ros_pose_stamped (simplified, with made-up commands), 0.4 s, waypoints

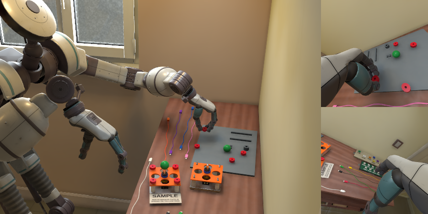R 618 -330 319, 0 0 -100, 100 0 0, 119, tips 21 -14 152, 30 130 154, 6 130 155. L 713 413 74, 0 0 -100, -85 -52 0, 15, tips 21 -40 153, 34 -76 155, 9 -73 154. Base. Camera 1216 -1279 1059, -35 82 -45, 92 40 1
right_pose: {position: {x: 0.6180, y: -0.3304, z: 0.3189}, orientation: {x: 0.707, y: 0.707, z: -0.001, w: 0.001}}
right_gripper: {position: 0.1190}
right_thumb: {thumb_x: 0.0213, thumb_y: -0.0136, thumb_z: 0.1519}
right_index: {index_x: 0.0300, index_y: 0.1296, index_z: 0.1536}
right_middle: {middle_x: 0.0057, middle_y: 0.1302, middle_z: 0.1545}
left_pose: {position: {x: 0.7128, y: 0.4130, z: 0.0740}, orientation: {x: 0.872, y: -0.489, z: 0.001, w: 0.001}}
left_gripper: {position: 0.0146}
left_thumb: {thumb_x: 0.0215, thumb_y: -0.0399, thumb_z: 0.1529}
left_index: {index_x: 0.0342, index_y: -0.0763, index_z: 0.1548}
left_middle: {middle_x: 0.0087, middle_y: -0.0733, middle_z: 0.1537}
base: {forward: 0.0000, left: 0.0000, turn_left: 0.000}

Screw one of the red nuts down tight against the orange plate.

right_pose: {position: {x: 0.6180, y: -0.3309, z: 0.3190}, orientation: {x: 0.707, y: 0.707, z: 0.000, w: 0.000}}
left_pose: {position: {x: 0.7297, y: 0.3376, z: 0.0900}, orientation: {x: 0.938, y: -0.348, z: -0.004, w: 0.000}}
left_gripper: {position: 0.0005}
left_thumb: {thumb_x: 0.0233, thumb_y: -0.0504, thumb_z: 0.1502}
left_index: {index_x: 0.0322, index_y: -0.0684, index_z: 0.1528}
left_middle: {middle_x: 0.0083, middle_y: -0.0697, middle_z: 0.1522}
base: {forward: 0.0000, left: 0.0001, turn_left: 0.000}
